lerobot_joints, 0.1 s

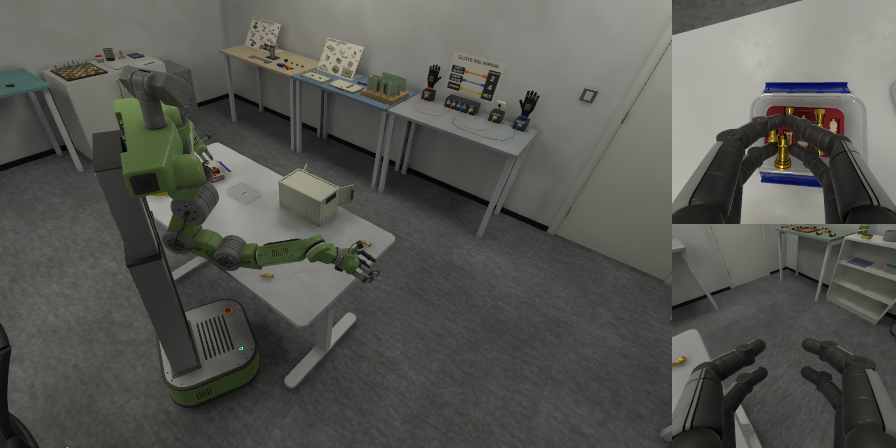R joints 36 -26 86 52 41 -69 85, 600 -472 234, 82 -20 -54, -24 -97 0, 40, tips 18 -28 147, 18 28 146, -18 28 147, -18 -28 146. L joints 80 6 67 27 52 -103 55, 261 733 96, 37 18 -91, 22 -97 -11, 0, tips 18 6 146, 18 -7 146, -18 -14 146, -18 14 146. Torso joints 654. Base. Camera 14 -1196 1202, 38 66 -64, 89 -45 6
{"right_j1.pos": 35.8, "right_j2.pos": -26.0, "right_j3.pos": 86.0, "right_j4.pos": 52.4, "right_j5.pos": 40.6, "right_j6.pos": -69.0, "right_j7.pos": 85.1, "right_grip.pos": 32, "right_thumb_x.pos": 18.4, "right_thumb_y.pos": -27.7, "right_thumb_z.pos": 146.7, "right_index_x.pos": 18.4, "right_index_y.pos": 28.1, "right_index_z.pos": 146.5, "right_middle_x.pos": -18.4, "right_middle_y.pos": 27.6, "right_middle_z.pos": 146.5, "right_ring_x.pos": -18.4, "right_ring_y.pos": -28.0, "right_ring_z.pos": 146.5, "left_j1.pos": 79.9, "left_j2.pos": 6.0, "left_j3.pos": 66.9, "left_j4.pos": 27.4, "left_j5.pos": 51.7, "left_j6.pos": -102.9, "left_j7.pos": 54.8, "left_grip.pos": 0, "left_thumb_x.pos": 18.4, "left_thumb_y.pos": 6.2, "left_thumb_z.pos": 146.0, "left_index_x.pos": 18.4, "left_index_y.pos": -6.9, "left_index_z.pos": 146.1, "left_middle_x.pos": -18.4, "left_middle_y.pos": -14.2, "left_middle_z.pos": 146.3, "left_ring_x.pos": -18.4, "left_ring_y.pos": 13.6, "left_ring_z.pos": 146.4, "t1.pos": 653.7, "forward.pos": 0.0, "left.pos": 0.0, "turn_left.pos": 0.0}

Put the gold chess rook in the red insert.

{"right_j1.pos": 35.8, "right_j2.pos": -26.0, "right_j3.pos": 86.0, "right_j4.pos": 52.5, "right_j5.pos": 40.6, "right_j6.pos": -68.9, "right_j7.pos": 85.1, "right_grip.pos": 32, "right_thumb_x.pos": 18.4, "right_thumb_y.pos": -27.7, "right_thumb_z.pos": 146.7, "right_index_x.pos": 18.4, "right_index_y.pos": 28.1, "right_index_z.pos": 146.5, "right_middle_x.pos": -18.4, "right_middle_y.pos": 27.6, "right_middle_z.pos": 146.5, "right_ring_x.pos": -18.4, "right_ring_y.pos": -28.0, "right_ring_z.pos": 146.5, "left_j1.pos": 79.7, "left_j2.pos": 6.4, "left_j3.pos": 66.0, "left_j4.pos": 26.9, "left_j5.pos": 51.1, "left_j6.pos": -102.6, "left_j7.pos": 54.8, "left_grip.pos": 0, "left_thumb_x.pos": 18.4, "left_thumb_y.pos": 4.0, "left_thumb_z.pos": 145.2, "left_index_x.pos": 18.4, "left_index_y.pos": -3.2, "left_index_z.pos": 144.3, "left_middle_x.pos": -18.4, "left_middle_y.pos": -9.9, "left_middle_z.pos": 144.4, "left_ring_x.pos": -18.4, "left_ring_y.pos": 8.6, "left_ring_z.pos": 144.4, "t1.pos": 653.8, "forward.pos": 0.0, "left.pos": 0.0, "turn_left.pos": 0.0}
